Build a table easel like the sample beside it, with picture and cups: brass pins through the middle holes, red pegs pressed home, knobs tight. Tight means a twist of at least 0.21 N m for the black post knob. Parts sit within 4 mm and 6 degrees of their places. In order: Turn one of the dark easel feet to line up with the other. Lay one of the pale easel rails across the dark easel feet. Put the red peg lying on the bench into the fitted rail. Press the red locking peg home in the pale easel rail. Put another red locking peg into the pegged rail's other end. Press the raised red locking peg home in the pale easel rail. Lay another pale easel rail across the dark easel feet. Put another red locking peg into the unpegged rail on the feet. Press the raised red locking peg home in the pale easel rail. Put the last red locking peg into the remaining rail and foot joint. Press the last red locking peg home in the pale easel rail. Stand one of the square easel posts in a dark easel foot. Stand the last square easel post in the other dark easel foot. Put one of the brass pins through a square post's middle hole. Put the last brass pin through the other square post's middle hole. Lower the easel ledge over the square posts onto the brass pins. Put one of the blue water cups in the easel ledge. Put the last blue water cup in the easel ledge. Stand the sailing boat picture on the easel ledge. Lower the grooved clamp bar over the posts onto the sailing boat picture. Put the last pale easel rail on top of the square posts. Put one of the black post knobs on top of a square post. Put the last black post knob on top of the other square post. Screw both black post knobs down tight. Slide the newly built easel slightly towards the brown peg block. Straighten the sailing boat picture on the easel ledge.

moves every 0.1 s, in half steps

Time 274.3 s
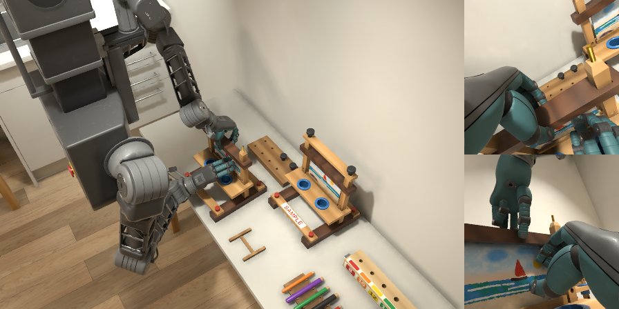C547 R483802521579515560545419462030t515524625i521569625m504570625r487570622e420785418 L482787531500600501422501437033t515479625i524431626m506431625r490457556e425703589

R492500493 L500498500t500503500i500495500m500496500
R489500491 L500486500t500507500i500489500m500491500r500501502
R487500490 L503470506t500506500i500492500r500502506
R484500488 L510460534501500498500t500503500m500496500r500503507
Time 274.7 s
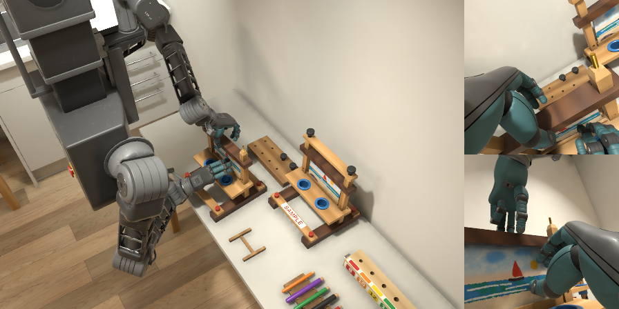C547 R481802519579516560545419462030t515524625i521569625m504570625r487570622e418784417 L483783532500600501422501437048t515485625i524421626m506422625r490459560e424701589

R482500487 L520460565502500497500r500502506
R480500486 L519474590502506492500r500500504
R480500483 L512490602501512491500r500500503
R476500481 L495502608500520488500i500501500e391492555
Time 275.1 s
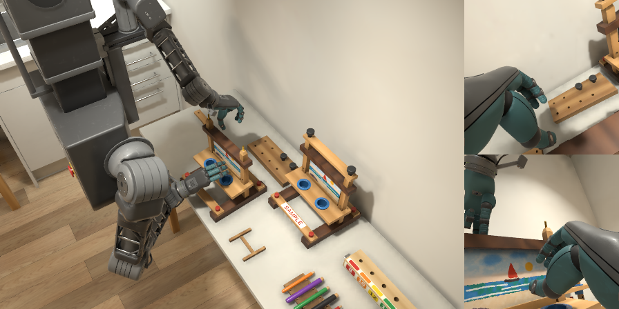C547 R477802516579516560545419462030t515524625i521569625m504570625r487570622e416784414 L486778551505600502419505442049t515485625i524421626m506422625r490460565e411697598

R473496482 L481508607498526487500e375498552
R469494482 L472520604498528487500e374510542
R468494479 L467532599497524489500e375534531
R469494477 L465546591497516494500e388556520
